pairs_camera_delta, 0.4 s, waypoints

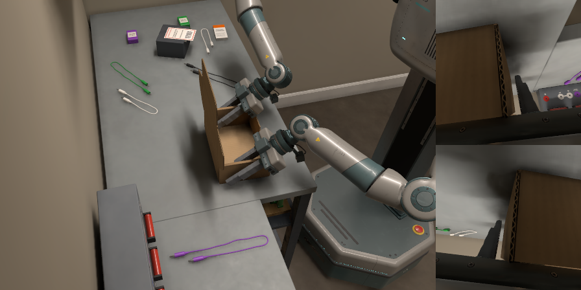R -10 -74 1352, -77 55 34, 22 72 -66, 30. L 35 90 1203, -78 53 35, 20 73 -66, 29. Base. Camera 983, 1 -67 -74

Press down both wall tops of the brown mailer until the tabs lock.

R: position x=-5 y=-90 z=-52 rotation rx=+0.0 ry=-2.1 rz=+3.5 | L: position x=+23 y=-50 z=-87 rotation rx=-0.2 ry=-2.9 rz=+2.1 | base forward=+0 left=+0 turn_left=+0.0
